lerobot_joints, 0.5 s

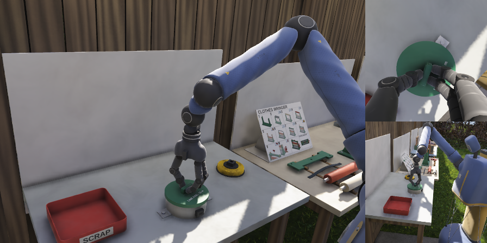R joints 137 23 -126 119 -57 30 -10, 645 -74 87, 0 0 -100, -98 -19 0, 11, tips 0 -18 176, 15 20 178, -15 12 178. Torso joints 496. Base. Camera 173 678 652, 53 -78 -35, -81 -58 6
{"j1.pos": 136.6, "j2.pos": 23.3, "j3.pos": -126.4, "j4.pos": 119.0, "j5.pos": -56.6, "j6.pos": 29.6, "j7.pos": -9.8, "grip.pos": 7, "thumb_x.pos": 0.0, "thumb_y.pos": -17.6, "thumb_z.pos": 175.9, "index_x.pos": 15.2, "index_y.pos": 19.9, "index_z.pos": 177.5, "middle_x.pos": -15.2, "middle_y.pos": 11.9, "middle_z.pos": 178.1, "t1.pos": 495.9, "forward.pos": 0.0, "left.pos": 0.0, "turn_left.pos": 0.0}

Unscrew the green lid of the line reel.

{"j1.pos": 140.2, "j2.pos": 20.9, "j3.pos": -131.1, "j4.pos": 119.4, "j5.pos": -50.9, "j6.pos": 30.6, "j7.pos": -64.3, "grip.pos": 0, "thumb_x.pos": 0.0, "thumb_y.pos": 6.8, "thumb_z.pos": 164.0, "index_x.pos": 15.2, "index_y.pos": 0.9, "index_z.pos": 170.6, "middle_x.pos": -15.2, "middle_y.pos": -8.6, "middle_z.pos": 168.8, "t1.pos": 495.6, "forward.pos": 0.0, "left.pos": 0.0, "turn_left.pos": 0.0}
